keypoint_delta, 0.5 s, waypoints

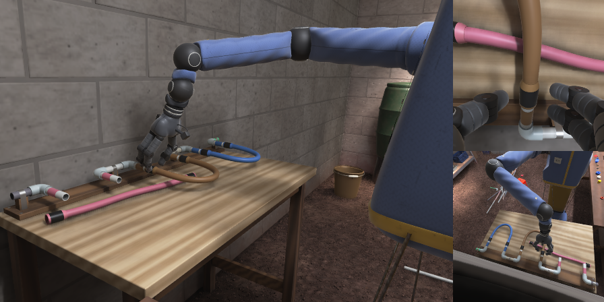R -228 311 1093, -35 93 14, -52 -6 -85, 51, tips 0 -37 177, 15 36 179, -15 36 178. Base. Camera 395, 1 24 97, 100 -4 0

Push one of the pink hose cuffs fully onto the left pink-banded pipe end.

R467463452482500493531510465t500500500i500500500m500500500
